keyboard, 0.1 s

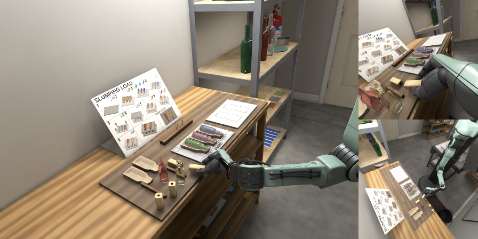R 21 651 742, -75 58 31, 39 1 92, 8, tips 19 37 148, 21 74 150, 8 54 76, -14 51 68. Base. Camera 697, -5 50 86, 100 10 0

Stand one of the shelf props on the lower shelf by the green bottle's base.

> a4 r12 w5 k1 q3 l3 x8
